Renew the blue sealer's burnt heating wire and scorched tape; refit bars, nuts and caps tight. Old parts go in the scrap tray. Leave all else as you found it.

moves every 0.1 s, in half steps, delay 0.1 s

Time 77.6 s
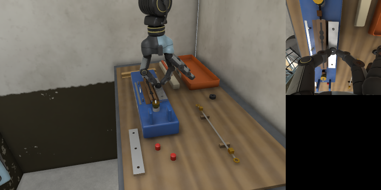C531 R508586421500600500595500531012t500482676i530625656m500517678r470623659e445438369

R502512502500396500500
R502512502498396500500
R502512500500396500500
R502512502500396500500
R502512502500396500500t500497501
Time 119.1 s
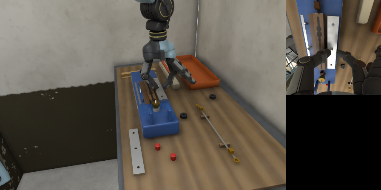C531 R509589418500600500599500514015t500480675i530624657m500519678r470621660e448439368

Rt500504501m500495500
Rm500495500
Rt500504500m500494500
Rt500505500
Rt500501500m500493499
Rm500492499
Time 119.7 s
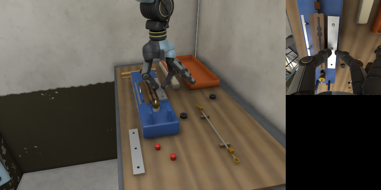C531 R509589418500600500599500514006t500483677i530624657m500512679r470621660e448439368

Rt500508497i500498502m500488495r500502498
Rt500515493i500494505m500479489r500499501
R500510500t500521490i500493506m500471483r500495504
R500504500i500492506r500493505
R500496500i500492506m500470484r500492506
R500484502i500492506r500492505
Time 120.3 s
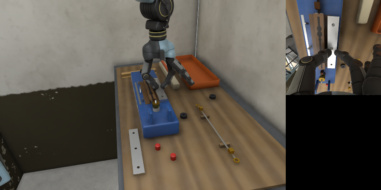C531 R508589418500600500599500514006t500483676i530615664m500512679r470613667e447439368

R500472502i500492505r500492505
R502470502i500492505r500494504
R502472502i500492505r500493504
R502484502i500492505
R502496502i500492504r500497502
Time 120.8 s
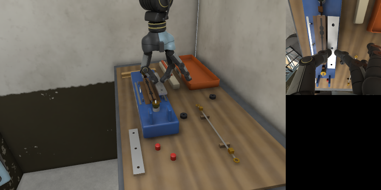C531 R508581418500600500599500514006t500483676i530603673m500512679r470602673e444436365

R502502502i500494503r500497501
Ri500495502r500498501
R504502501
R518496499500498500500i500497501r500498501
R539488494500496500500
